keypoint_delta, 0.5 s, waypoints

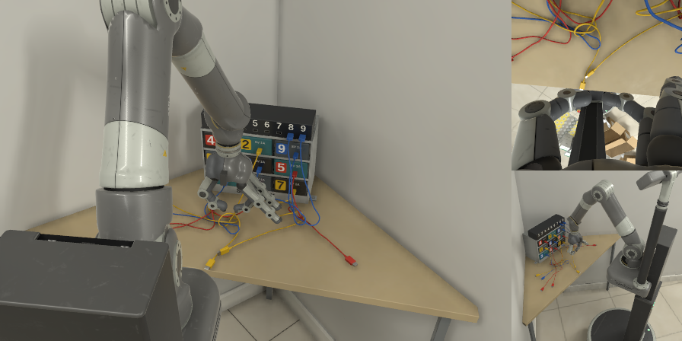R -69 809 947, -1 100 -4, 98 0 -17, 16, tips 0 -20 157, 30 116 164, 0 18 160, -30 125 157. Base. Camera 955, 0 59 81, 100 1 0

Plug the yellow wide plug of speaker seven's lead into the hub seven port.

R500554503508501521484500478t500499500i500507495m500500500r500500500 B500500500
